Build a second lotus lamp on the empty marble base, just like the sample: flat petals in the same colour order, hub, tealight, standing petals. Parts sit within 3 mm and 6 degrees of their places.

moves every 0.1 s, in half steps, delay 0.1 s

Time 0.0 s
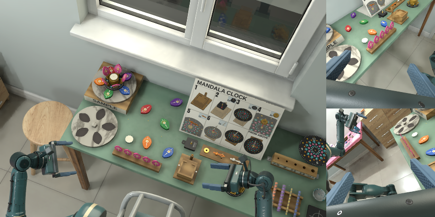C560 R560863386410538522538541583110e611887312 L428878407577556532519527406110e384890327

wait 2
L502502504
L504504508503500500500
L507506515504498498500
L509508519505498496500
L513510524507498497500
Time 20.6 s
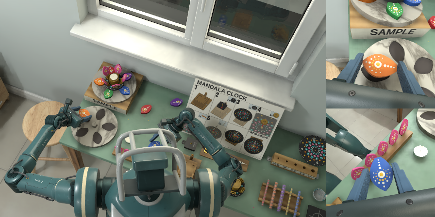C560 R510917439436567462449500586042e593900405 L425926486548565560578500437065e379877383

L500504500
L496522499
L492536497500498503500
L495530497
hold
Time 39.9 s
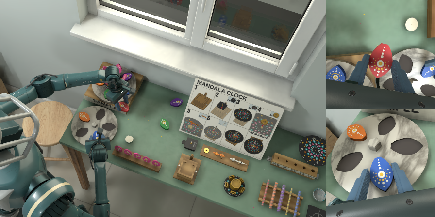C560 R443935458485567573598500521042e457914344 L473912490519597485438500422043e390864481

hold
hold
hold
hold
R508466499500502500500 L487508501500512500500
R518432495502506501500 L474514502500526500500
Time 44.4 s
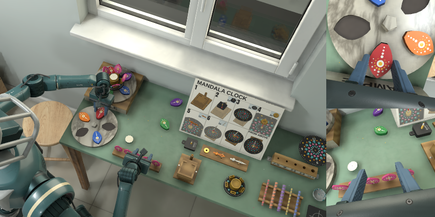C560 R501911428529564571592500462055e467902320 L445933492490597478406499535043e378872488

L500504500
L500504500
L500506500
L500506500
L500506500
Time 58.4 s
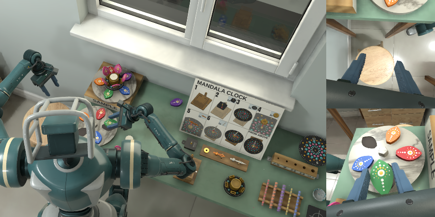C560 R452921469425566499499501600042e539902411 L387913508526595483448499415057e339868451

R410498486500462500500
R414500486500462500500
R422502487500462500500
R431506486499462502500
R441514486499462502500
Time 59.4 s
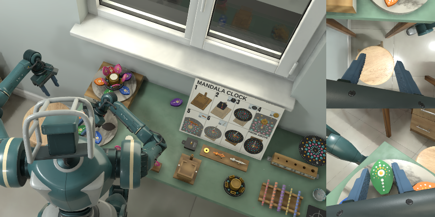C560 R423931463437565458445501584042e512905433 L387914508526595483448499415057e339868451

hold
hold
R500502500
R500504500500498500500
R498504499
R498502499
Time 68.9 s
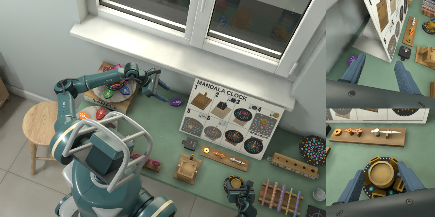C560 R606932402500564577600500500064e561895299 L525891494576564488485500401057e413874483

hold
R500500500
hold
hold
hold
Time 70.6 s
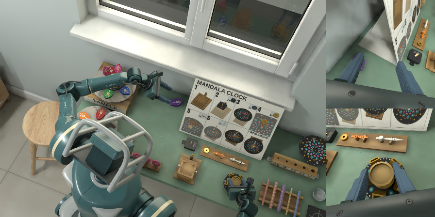C560 R603924404498564577600500503046e563892299 L529902500577564498498499400063e415878482

R438446537502482501500 L537594545501466498500
R447452531502482501500 L533584540501470498500
R458462525500484500500 L528568534501474498500
R475480514 L515540520501484498500
R491492506 L505514506
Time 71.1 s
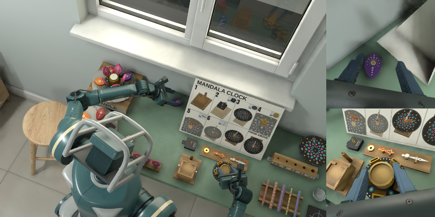C560 R589911413486564575598500518046e567891303 L537925511575563519525500403063e425889477

hold
L500500500
L503504502
L515524510500498500500
L525546517500496500500
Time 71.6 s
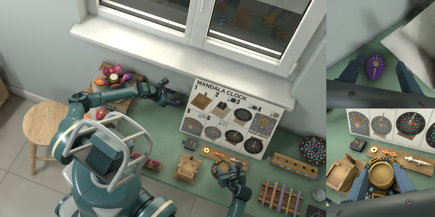C560 R588910413485564575598500520046e567891304 L539927512575562522527500404063e427891476

L520554514
L508544506500498500500
L500526500
hold
hold
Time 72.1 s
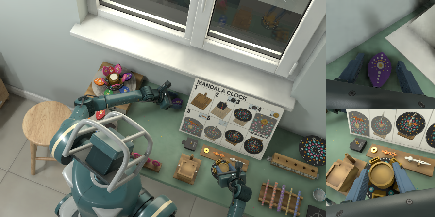C560 R588910413485564575598500520046e567891304 L542937514575562523529500404063e432893474

hold
hold
L499500502
hold
L499498502
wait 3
L500500500500500500469
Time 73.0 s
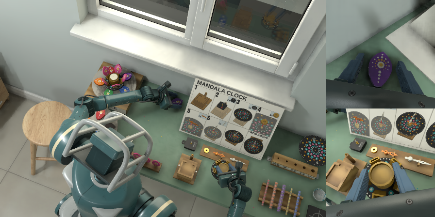C560 R588910413485564575598500520046e567891304 L541937514575562523529500404063e432893474

hold
hold
hold
hold
hold
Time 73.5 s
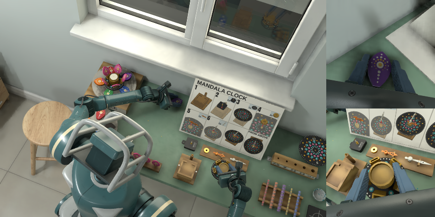C560 R588910413485564575598500520046e567891304 L541937514575562523529500404043e432893474

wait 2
R479486520 L490470486500504500500
R459472537 L479440471500512500500
R446460550 L462428446500522500500
R442460555 L451438424499530502500
R441458556502500501500 L446450406499534502500
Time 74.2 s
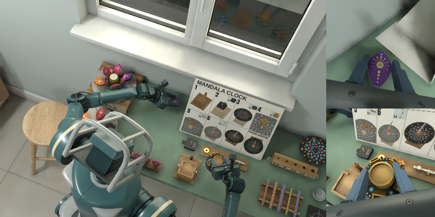C560 R580905421485564575598500520046e569892309 L536926506577562515519500402043e424890476

R442458555 L452458398500534500500
R450464548e504514561 L466474388500534500500
R458472539 L480488381498534499500
R475484522 L484496376497536500500
L484494379499538502500
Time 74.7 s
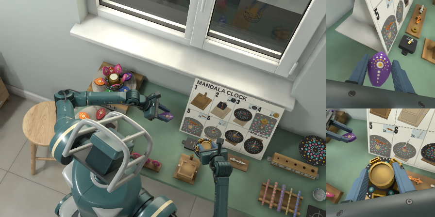C560 R566895434485564575598500520046e571895326 L527919475577563489486500401043e410885477

L494490396502538501500
L512488420502538501500
L538492463500532503500
L556498500500522503500
L544500511
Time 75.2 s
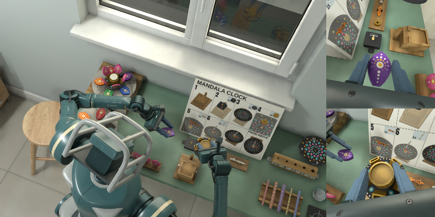C560 R566895434485564575598500520046e571895325 L531917459570564469460500408043e416886478

L517500507500504500500
hold
hold
L500500500 B500501501
B496504509
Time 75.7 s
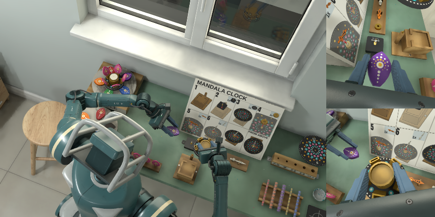C560 R566895434485564575598500520046e571895326 L535917461569565467457500410043e422887478

B489511523
B481518540
B474525555
B469529565
B466531569
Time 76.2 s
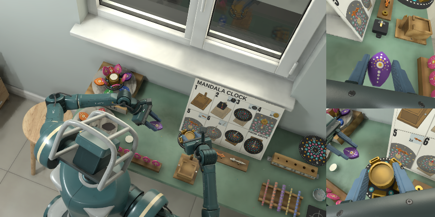C560 R540895448473564572594500534046e561895342 L505917470573565478471500404043e392887470

B466531570
R500498500 B469528565
B474524555
L503500500 B480519542
B488512526
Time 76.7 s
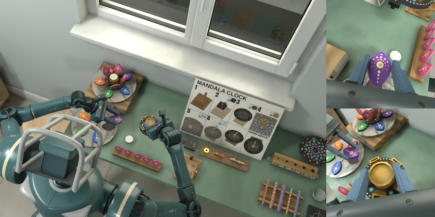C560 R502895461460564565585500553046e546895359 L464917474576564493491500400043e355887453

hold
hold
hold
hold
hold
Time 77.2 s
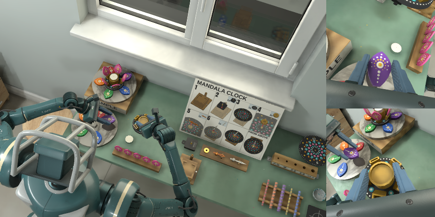C560 R497895462458564564583500555046e542895363 L458917474576565495494500400043e347887448

hold
L503532502501498498500
L507562505502496494500
L506572502
L503558502
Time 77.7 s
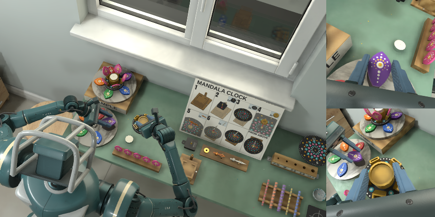C560 R497895462458564564583500555046e542895363 L459927475578563497496500400043e348891445

L500536500
hold
hold
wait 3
L503500500
hold
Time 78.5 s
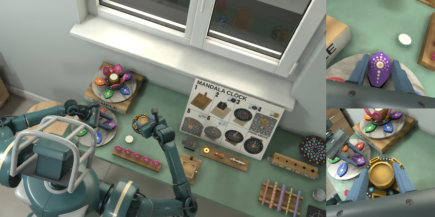C560 R497895462458564564583500555046e542895363 L459931474578563497496501400043e349893444

hold
hold
L497502500
L496504499
L494504498
L494504498
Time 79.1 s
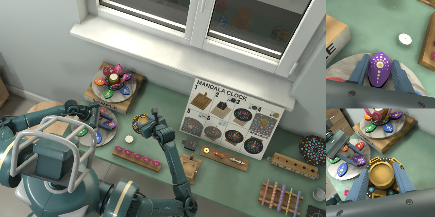C560 R497895462458564564583500555046e542895363 L459932474578563497496501400043e348893444

L496504499
L498506499
L498506499
L500506500
L500504500
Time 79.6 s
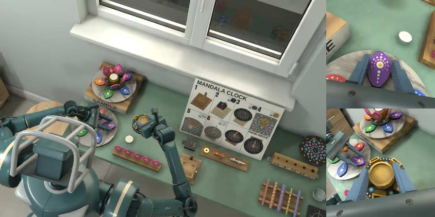C560 R497895462458564564583500555046e542895363 L458933474578563497496501400043e348893443

L500506500
L500506500
L500506500
hold
hold
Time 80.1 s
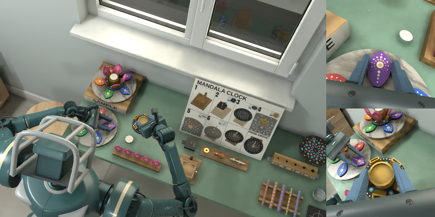C560 R497895462458564564583500555046e542895363 L457935474578563497496501400043e348894443

hold
L501500498500500500514
hold
hold
hold
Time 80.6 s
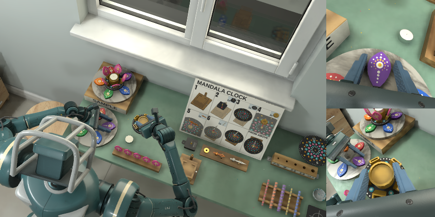C560 R497895462458564564583500555046e542895363 L458935474578563497496501400056e348894443

hold
hold
L505474496
L515452489
L541456470
L566478451500502500500
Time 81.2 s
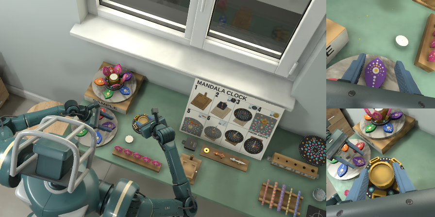C560 R497895462458564564583500555046e542895363 L460928472578563497496501400057e348893444

L580488441
L576490443
L567492449499502502500
L553492459
L530496477
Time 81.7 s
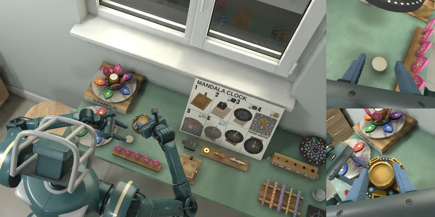C560 R497895462458564564583500555046e542895363 L479926459577563495494500400057e362897446

L511498491
hold
hold
L504526508500500497500
L508552513
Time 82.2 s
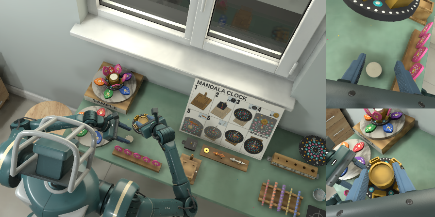C560 R497895462458564564583500555046e542895363 L482926457577563496494500400057e366898446

L506560509
L502546504
L500524500
L500510500
hold
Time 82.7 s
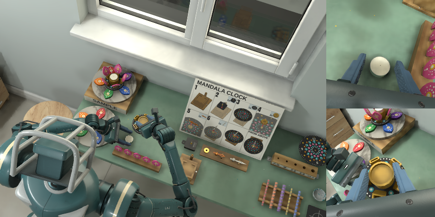C560 R497895462458564564583500555046e542895363 L482937458578562495494500400057e367901443

hold
L500498500500500500477
hold
hold
hold
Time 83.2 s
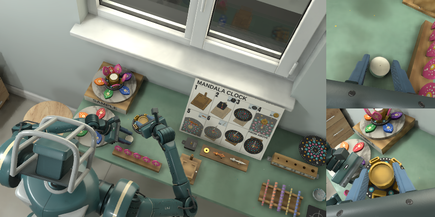C560 R497895462458564564583500555046e542895363 L483937458578562495494500400038e367901443

hold
hold
L500500500500500500495
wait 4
L488474506500498500500
L472450515500494500500
L445448530499490502500
R494502501500498500500 L425464541499486502500
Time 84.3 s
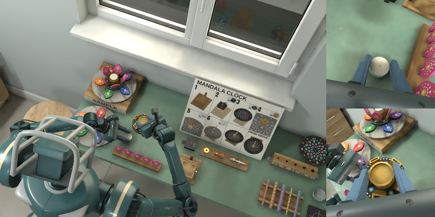C560 R497895462458564564583500555046e542895363 L480932460578562497496500400037e364899444

R467510509500490500500 L412472549499486502500
R435518516500480500500 L411474547500486500500
R413524520500472500500 L411474547500486500500
R403526520500470500500 L412474549499486502500
R399528522502470501500 L412474549499486502500
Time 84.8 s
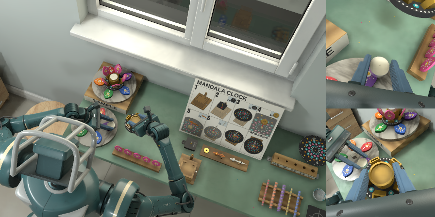C560 R483899465448564556574500568046e536898372 L456922473577563508510500401037e341890442

R401528523502470501500 L412474549500486500500
R402528522500470500500 L412474549500484500500
R400528521500470500500e444510556 L412474549499484502500
R402528522500470500500 L414474547499486502500
R402530522500470500500 L412474549500486503500
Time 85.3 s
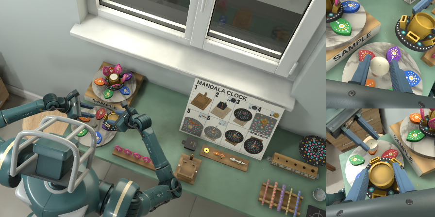C560 R459906470436564542555500584046e525900384 L435916484575564517522499403037e328881439

R409534519502472501500 L421476543502486501500
R420540517502474501500 L437482534500488500500
R449550511500484500500 L465490519
R481550503500494500500
R500534500 L500500500
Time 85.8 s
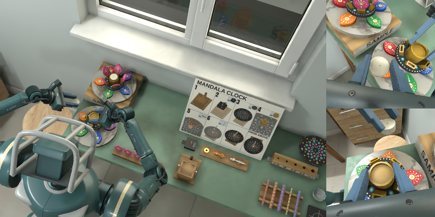C560 R437916475428564526533499594046e512900395 L417910493573564525532500405037e318871434

hold
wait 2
R501500498
hold
R500502500
R501504498
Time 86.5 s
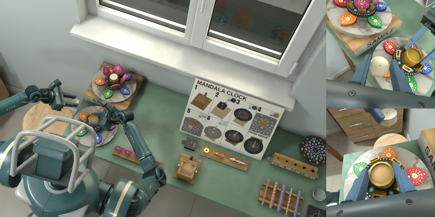C560 R437921474428564526533499594046e511902394 L417910493573564525532500405037e318871434

R500506497
R500508497498500499500
R500506500
R500506500
R500506500
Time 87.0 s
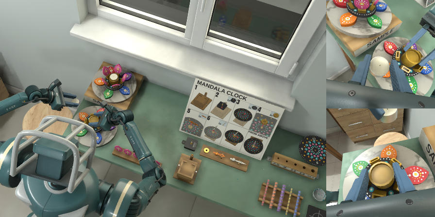C560 R437922474428565525533500594046e511902394 L417910493573564525532500405037e318871434

R500510500
R500510500
R500510500
R501508498
hold
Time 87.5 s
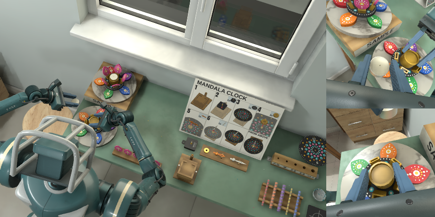C560 R437925474428565525533500594046e511903393 L417910493573564525532500405037e318871434

R500502500
hold
hold
R500502500499500502516
hold
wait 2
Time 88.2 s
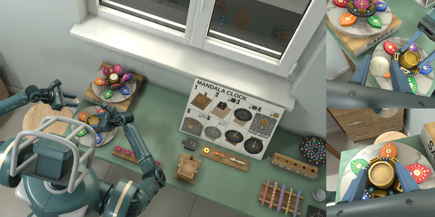C560 R437925474428564525533500594062e511903393 L417910493573564525532500405037e318871434

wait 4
R502498501
hold
hold
hold
R511474495 L520490478500498500500
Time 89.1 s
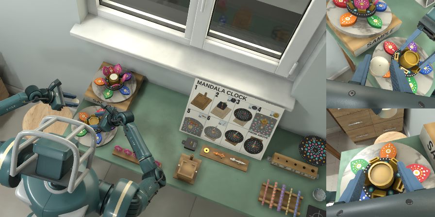C560 R438925474428564525533500594062e511903393 L417910493573564525532500405037e318871434

R524448490e521492498 L542482454501498498500
R555446477e539492483 L559488436503498500500
R582464467e556494466 L564502433
R597476463e564494454 L574512439
R595478462501498498500e559492454 L576520453501500498500e548556519
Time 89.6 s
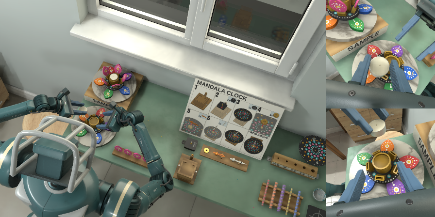C560 R451915469428564526534500594062e519901389 L430909480572564526534501406037e321874435

R586480465 L556536473e539548510
R569482470 L528548488501498498500e521532498
R539490483 L508536496e507518493
R513498495
hold
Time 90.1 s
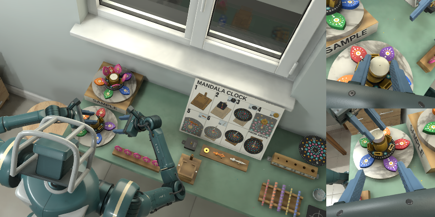C560 R468911462428564526533500594062e530899379 L440918475573563527534501406037e329884436

R500500500 L499500502
hold
L499504502
L500508503
L502510501
L502508501
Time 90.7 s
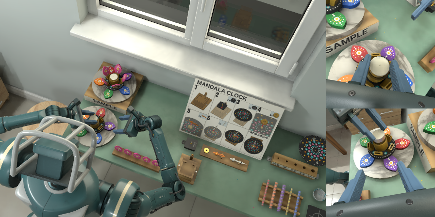C560 R468911462428564525533500594062e531899379 L440919476573563527534501406037e329884436

L500506500
L500506500
L500506500
L500508500
L500508500
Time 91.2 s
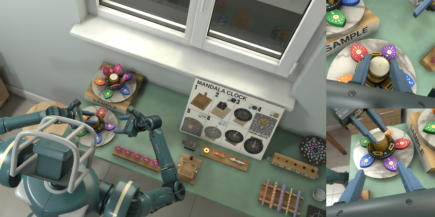C560 R468911462428564525533500594062e531899379 L440920476573563527534501406037e329885436

L500510500
L500506500
hold
hold
L498502499500500500517
hold
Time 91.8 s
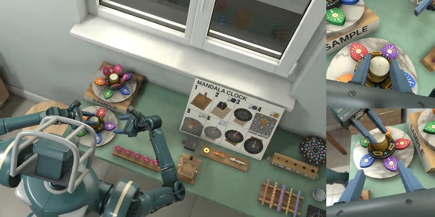C560 R468911462428564525533500594062e531899379 L440922476573562527534501406037e329886436

L500502500
hold
hold
hold
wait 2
R526498474 L501478488498506503500
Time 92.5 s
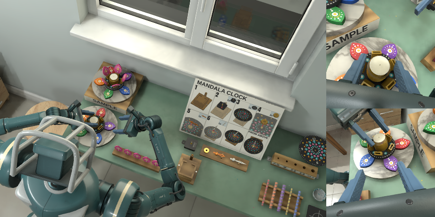C560 R468911462428564525533500594062e531899379 L440922476573563527534501406054e329886435

R553498449 L502464472498512506500
R571496430 L504476452498522510500
R572496428 L507502437495530514500
R566498434 L519504435496532517500
R553498445 L529492437499534516500
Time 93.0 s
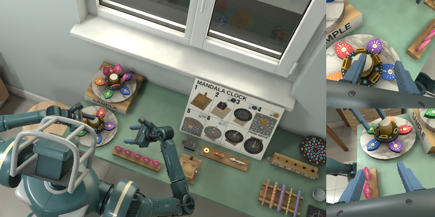C560 R482910448428564526534500594062e539897365 L441918465571569513518501402054e329883438

R530498467 L540484440499534516500
R511500488 L545484443500534517500
L553490442500532517500
L558496441502532518500
L565502438503532517500
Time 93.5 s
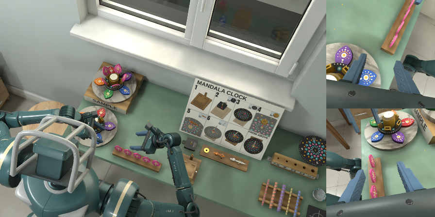C560 R488910442428564526533500594062e544895356 L453915450561579493488500401054e344885447

L566506444503532517500
L562504467502530514500
L551498494504524512500
L530496506503514507500
hold
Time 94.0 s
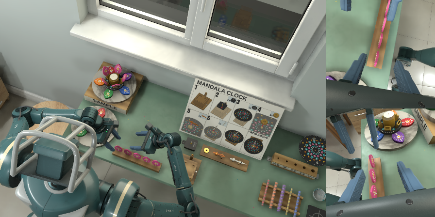C560 R488910442428564526533500594062e544895356 L468916441546587482464500407054e369886455

hold
L500500500
L502502501501498498494
L507518500
L509534501500496497500
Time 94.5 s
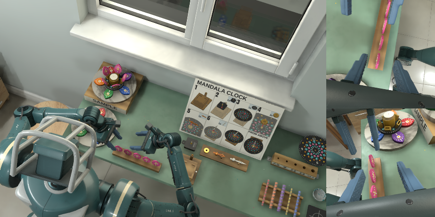C560 R488910442428564526533500594062e544895356 L469916442546587482463500407048e371886456

L509540501
L504534501
L501532498
L500528500
L500518500
